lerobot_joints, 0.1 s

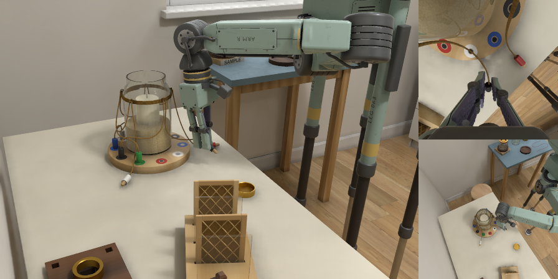R joints -75 110 86 119 73 92 -168, 612 121 60, -8 13 -99, -83 -55 -1, 12. Torso joints 582. Base. Camera 965 988 522, -35 -83 -44, -93 38 2
{"j1.pos": -74.6, "j2.pos": 110.2, "j3.pos": 85.6, "j4.pos": 118.9, "j5.pos": 72.5, "j6.pos": 92.4, "j7.pos": -167.6, "grip.pos": 10, "t1.pos": 582.5, "forward.pos": 0.0, "left.pos": 0.0, "turn_left.pos": 0.0}

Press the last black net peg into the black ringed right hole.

{"j1.pos": -76.6, "j2.pos": 107.1, "j3.pos": 79.3, "j4.pos": 123.5, "j5.pos": 69.3, "j6.pos": 86.1, "j7.pos": -170.0, "grip.pos": 5, "t1.pos": 582.4, "forward.pos": 0.0, "left.pos": 0.2, "turn_left.pos": 0.0}
